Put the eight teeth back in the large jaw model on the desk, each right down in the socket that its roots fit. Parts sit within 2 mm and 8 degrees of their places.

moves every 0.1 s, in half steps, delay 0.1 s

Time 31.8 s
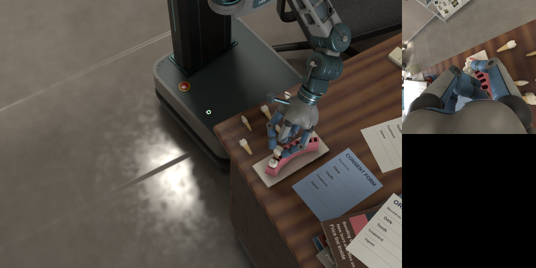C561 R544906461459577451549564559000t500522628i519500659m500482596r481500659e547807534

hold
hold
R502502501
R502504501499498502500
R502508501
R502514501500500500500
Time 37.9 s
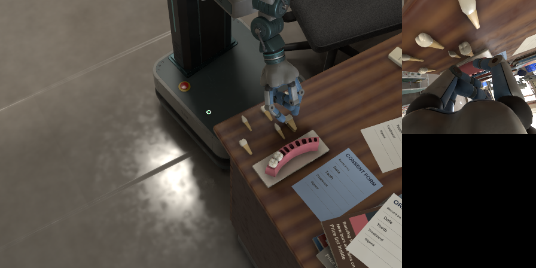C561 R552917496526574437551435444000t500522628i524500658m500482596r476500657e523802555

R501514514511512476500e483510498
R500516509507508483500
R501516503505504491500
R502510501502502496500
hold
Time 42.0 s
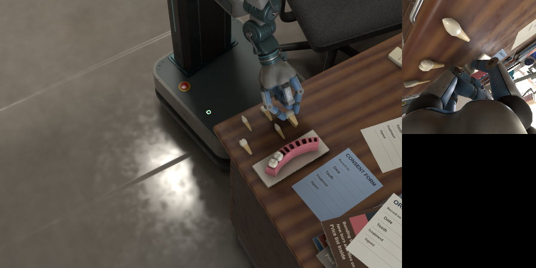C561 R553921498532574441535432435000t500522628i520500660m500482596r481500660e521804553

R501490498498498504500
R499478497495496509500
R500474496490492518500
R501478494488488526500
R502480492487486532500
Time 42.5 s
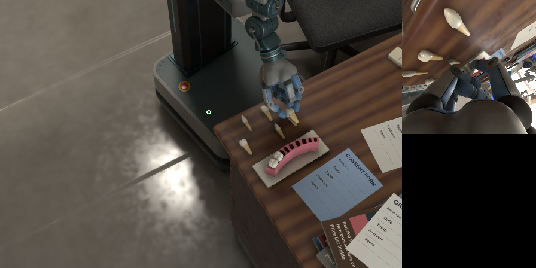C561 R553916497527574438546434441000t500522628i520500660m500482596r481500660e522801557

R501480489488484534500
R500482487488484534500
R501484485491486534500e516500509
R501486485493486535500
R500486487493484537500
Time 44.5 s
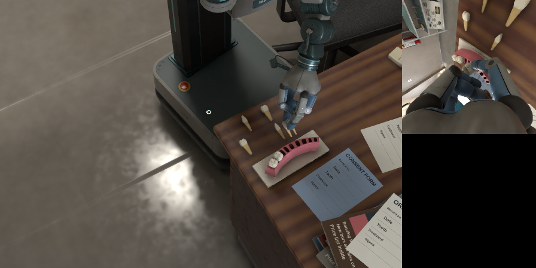C561 R551905481471575440593538502000t500522628i520500660m500482596r481500660e544800549

R500494479517484532500
R500494479519484531500
R500494479520484529500
R498494478521482528500
R499494477521482528500
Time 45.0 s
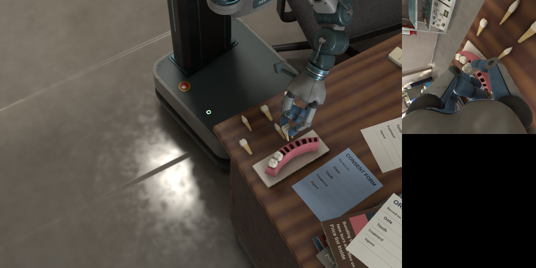C561 R550903476459575449577559524000t500522628i520500660m500482596r481500660e550803543

R498496474522484526500
R498498474523484524500e516524475
R497498471521486520500e516520475
R495502472516488516500e516518475
R499512477e513516480
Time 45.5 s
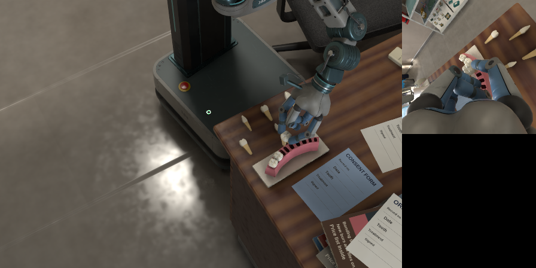C561 R550903469450575457560566546000t500522628i520500660m500482596r481500660e555808536

R498518483e505516487
R498514492500500500500
hold
hold
hold
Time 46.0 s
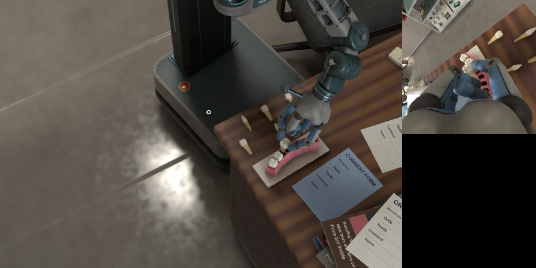C561 R549906466449575458559566547000t500522628i520500660m500482596r481500660e556810534

hold
R502502501
R503506499
R503510499501500503500
R500514500
R500520500500500500500
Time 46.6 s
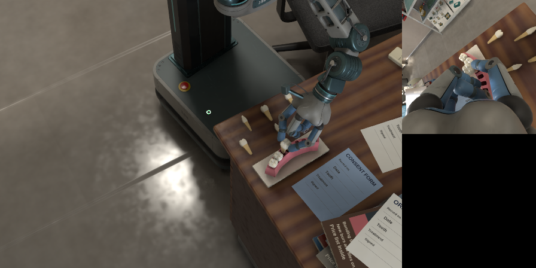C561 R550908466448575458558566547000t500522628i520500660m500482596r481500660e557812533

R500524500
R500526500
R500526500
R500522500
R500518500
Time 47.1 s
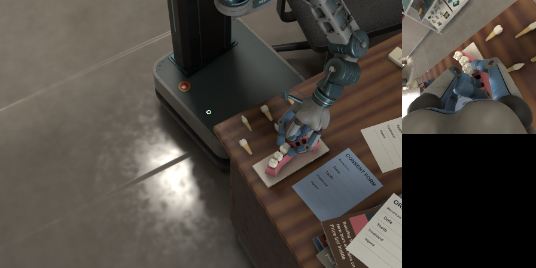C561 R550914466449575458558566547000t500522628i520500660m500482596r481500660e559815532

R500514500
R500508500
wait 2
Ri508500500r492500500
Ri507500500r493500500
Ri507500500r493500500
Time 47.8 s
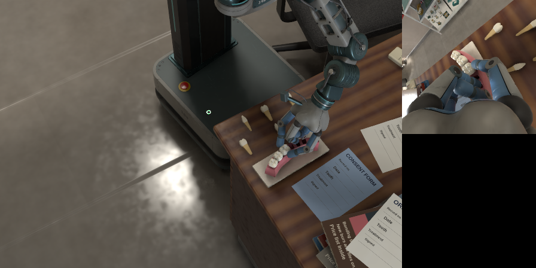C561 R550916466449575458558566547000t500522628i523500659m500482596r479500659e559817531

Rm500495500
Ri500500499r499500499
hold
Ri499500499r500500499
Ri500500499r500500499
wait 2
R502490501496502498500
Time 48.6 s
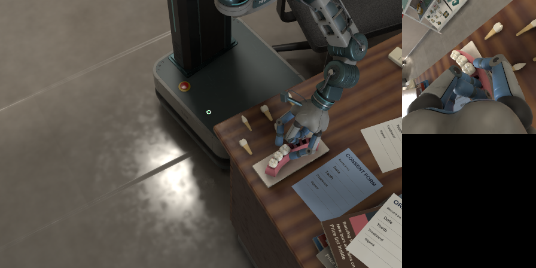C561 R550916466449575458558566547000t500522628i526500658m500482596r474500658e559816531

R503480504492504493500
R500480513487508486500
R496486520483512481500
R493492526478514477500
R494496528478516474500
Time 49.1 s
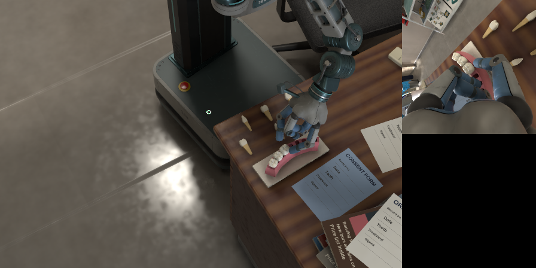C561 R549912470455575452570563533000t500522628i526500658m500482596r474500658e554810536

R492498527478518474500
R493500526479518472500e468484530
R493500526480518471500
R491500525482518470500
R492502523483516468500
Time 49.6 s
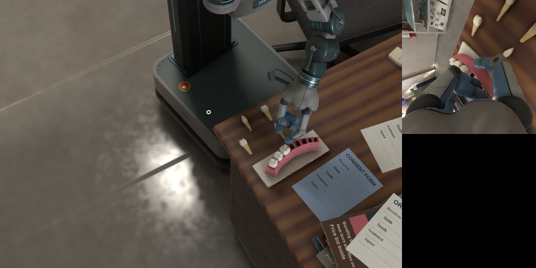C561 R548912477468575443590544507000t500522628i526500658m500482596r474500658e547806544

R492502523485516469500
R489500524486518467500
R492500523488518468500
R491502520489516466500
R491502520490516465500
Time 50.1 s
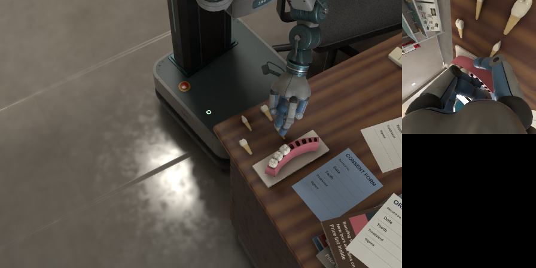C561 R546912483480576438598518490000t500522628i526500658m500482596r474500658e539802549

R490502522491518466500
R492502523493518467500
R493502521496516466500
R489502519497516464500
R489502519499516465500
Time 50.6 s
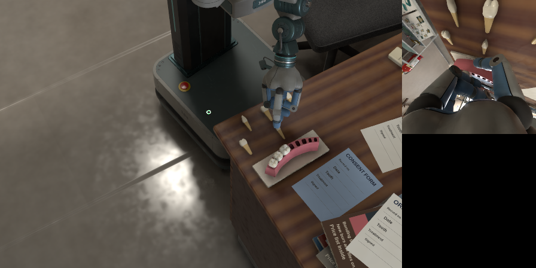C561 R544913488494576435596486474000t500522628i526500658m500482596r474500658e532800554

R491504520499518465500
R491504520501518464500e465496515
R490504522503516465500e462498516
R489502521503516465500
R490504522506516464500
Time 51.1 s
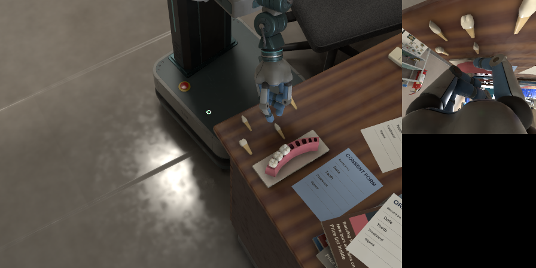C561 R542914494508576436581457460000t500522628i526500658m500482596r474500658e523799557

R490504522507518465500e461496513
R489504521509518466500e458500514
R489506524509516466500e460500510
R489506524512516466500e457500508
R489508524514516466500e454500509
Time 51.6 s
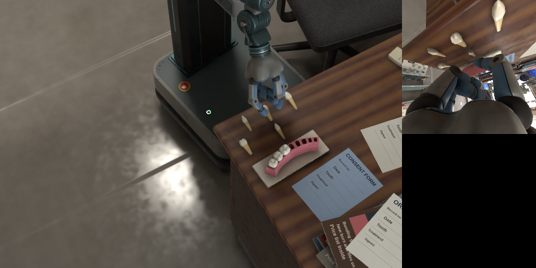C561 R539915500522577439557440444000t500522628i526500658m500482596r474500658e513798560

R488508526513516468500e459500508
R487514527512514474500
R487518527511510481500
R489524524e488514500
R491526516e498522499
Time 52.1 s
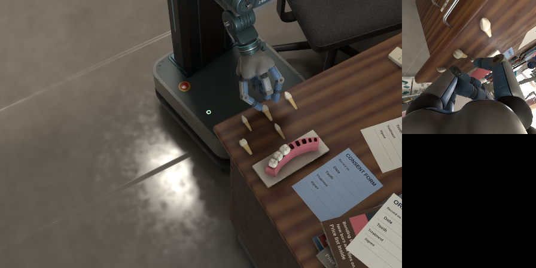C561 R537919507531577443537436433000t500522628i526500658m500482596r474500658e507800561

R497518510
hold
hold
hold
hold
